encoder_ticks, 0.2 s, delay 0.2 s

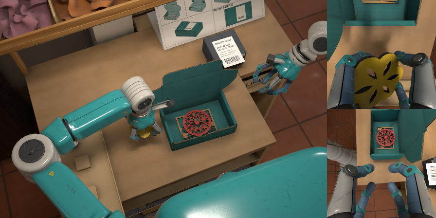R joints 66 82 -59 120 117 -61 95, 389 -218 193, 1 57 -82, 67 -62 -42, 40, tips 0 -27 124, 26 0 123, 0 27 123, -26 0 123. L joints 79 49 -74 109 -93 86 -61, 420 154 105, 0 1 -100, -73 -68 -1, 58, tips 0 38 123, 31 0 123, 0 -33 123, -31 0 123. Torso joints 467. Base. Camera -56 225 1168, 43 -13 -89, -33 -94 -2
2795,2981,1376,3418,3385,1359,3134,40,0,-27,124,26,0,123,0,27,123,-26,0,123,2942,2601,1212,3290,988,3031,1353,58,0,38,123,31,0,123,0,-33,123,-31,0,123,467,0,0,2048

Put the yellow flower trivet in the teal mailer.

2795,2981,1376,3418,3385,1359,3134,41,0,-27,124,27,0,123,0,27,123,-26,0,123,2991,2414,1200,3178,978,3044,1432,57,0,38,123,32,0,123,0,-33,122,-31,0,123,467,0,0,2048
